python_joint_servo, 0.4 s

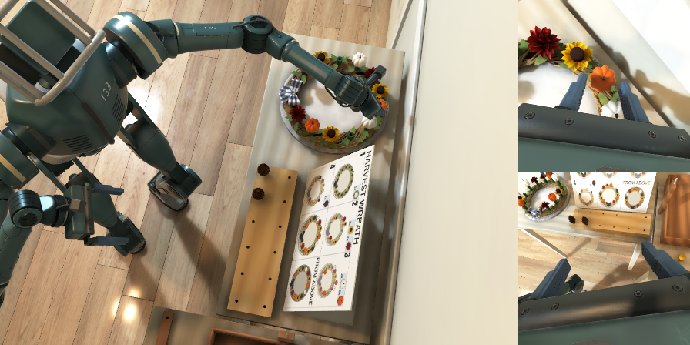R joints 63 51 -23 140 -90 88 25, 357 -120 1126, 47 60 -65, 80 -59 3, 110. L joints 62 58 -54 59 -140 77 69, 558 629 889, 22 53 -82, 93 -36 2, 50. Torso joints 356. Base. Camera 854 -151 2336, -26 25 -93, 73 69 -2
right.servo_j([1.101, 0.893, -0.401, 2.444, -1.579, 1.534, 0.430])
right.gripper.move(0.110)
left.servo_j([1.079, 1.005, -0.949, 1.031, -2.449, 1.343, 1.208])
left.gripper.move(0.050)
torso.move(0.356)
base.move(0.000, 0.000, 0.000)

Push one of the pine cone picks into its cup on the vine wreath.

right.servo_j([1.100, 0.894, -0.400, 2.444, -1.578, 1.534, 0.429])
left.servo_j([0.998, 1.128, -0.939, 1.423, -2.390, 1.404, 1.243])
